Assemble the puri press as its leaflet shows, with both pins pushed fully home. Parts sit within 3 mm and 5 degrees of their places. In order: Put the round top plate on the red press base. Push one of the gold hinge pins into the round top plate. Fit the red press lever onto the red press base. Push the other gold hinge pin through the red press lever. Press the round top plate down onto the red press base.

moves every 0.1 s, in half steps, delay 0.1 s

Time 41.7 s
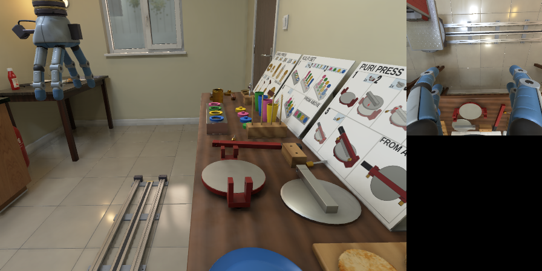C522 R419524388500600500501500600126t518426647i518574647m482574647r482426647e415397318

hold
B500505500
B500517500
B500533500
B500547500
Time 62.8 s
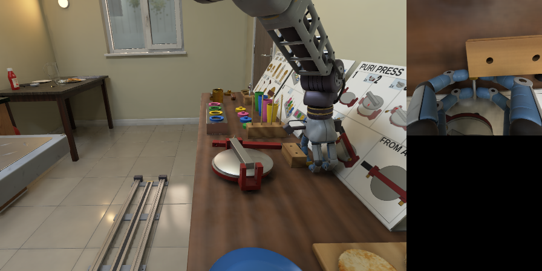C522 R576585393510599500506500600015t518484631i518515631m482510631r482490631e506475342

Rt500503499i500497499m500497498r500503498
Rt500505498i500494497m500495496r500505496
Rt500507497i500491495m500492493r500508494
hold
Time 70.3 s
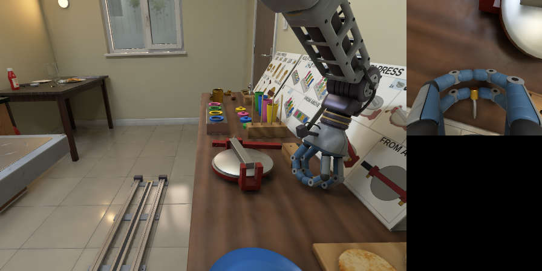C522 R561583372471595491469500595000t518492630i518505630m482514630r482486630e512473333

R502478499
R500484500
hold
R500498500
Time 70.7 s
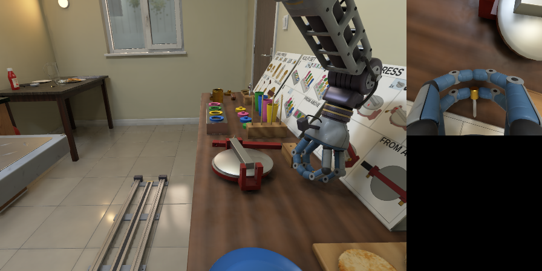C522 R561579372471595491469500595000t518492630i518504630m482514630r482486630e512470333

hold
hold
hold
R496478502t500501499
R488458508
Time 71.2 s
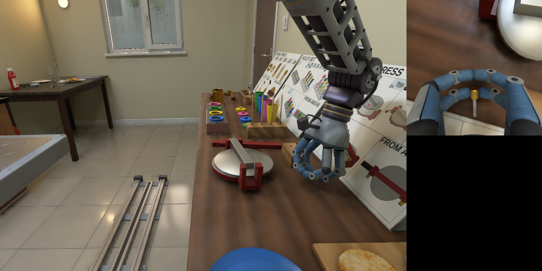C522 R561579372471595491469500595000t518492630i518504630m482514630r482486630e512470333

R458454528501502497500
R426468548501506497500
R405478560502508495500
R400486563501510493500
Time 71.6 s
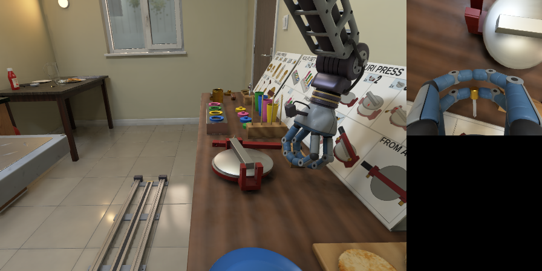C522 R552572377472596492471499596000t518491630i518504630m482514630r482486630e507458336

R396490565501510493500
R396490565501512493500i500498499
R398492564503512492500
R396490565503512492500
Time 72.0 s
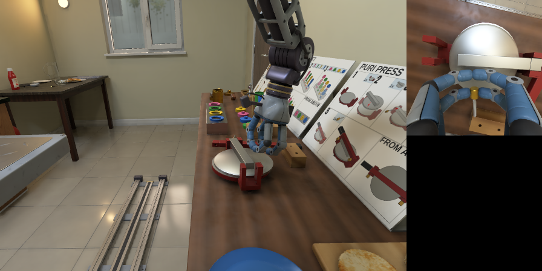C522 R532569390476597494478500598000t518491630i518504630m482514630r482486630e495445345

R396490565503512492500
R398490564501510493500
R400492563502510495500
R405498560502508495500
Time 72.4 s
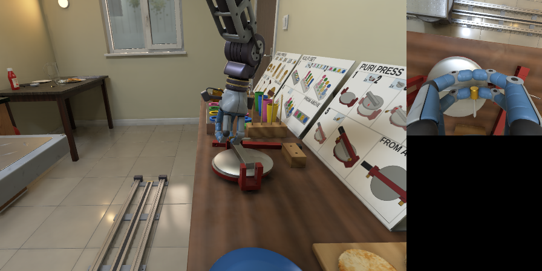C522 R510568404482598498486500599000t518491630i518504630m482514630r482486630e482438353

R424514549501506497500
R450534534
R475544517500502500500
R489542505
